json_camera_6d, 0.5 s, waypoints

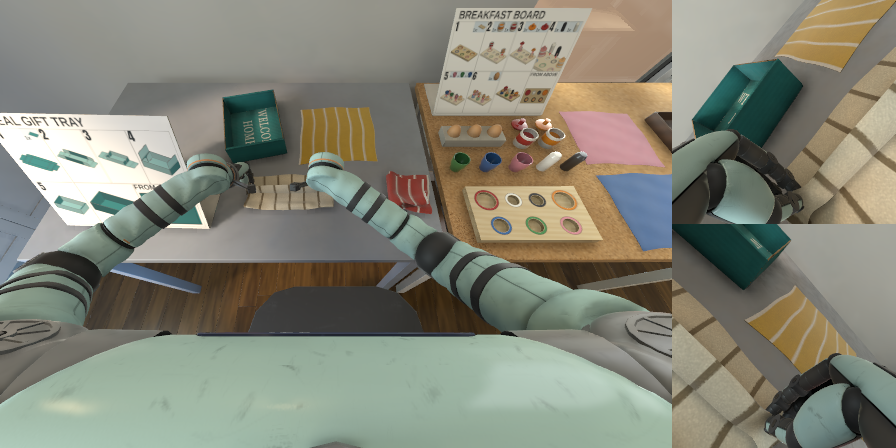R -33 -122 686, 1 43 90, 1 -90 43, 0, tips 14 38 102, 19 47 105, 4 44 104. L -263 -117 685, -1 43 90, 0 90 -43, 0, tips 13 -37 103, 17 -46 105, 2 -42 103. Base. Head 0 60. Camera 1403, 0 -43 -90
{"right": {"position": [-0.033, -0.122, 0.686], "rotation": [-1.000, -0.004, 0.010, 0.007, -0.903, 0.430], "gripper": 0.000, "thumb": [0.014, 0.038, 0.102], "index": [0.019, 0.047, 0.105], "middle": [0.004, 0.044, 0.104]}, "left": {"position": [-0.263, -0.117, 0.685], "rotation": [1.000, 0.008, 0.006, -0.005, 0.901, -0.433], "gripper": 0.000, "thumb": [0.013, -0.037, 0.103], "index": [0.017, -0.046, 0.105], "middle": [0.002, -0.042, 0.103]}, "base": [0.000, 0.000, 0.000], "head": [0.000, 1.052]}

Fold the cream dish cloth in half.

{"right": {"position": [-0.033, -0.118, 0.701], "rotation": [-1.000, -0.005, 0.007, 0.008, -0.903, 0.429], "gripper": 0.000, "thumb": [0.017, 0.063, 0.087], "index": [0.016, 0.026, 0.095], "middle": [0.004, 0.036, 0.099]}, "left": {"position": [-0.263, -0.114, 0.701], "rotation": [1.000, 0.008, 0.006, -0.005, 0.903, -0.430], "gripper": 0.001, "thumb": [0.017, -0.062, 0.088], "index": [0.016, -0.025, 0.095], "middle": [0.004, -0.037, 0.100]}, "base": [0.000, 0.000, 0.000], "head": [0.000, 1.052]}
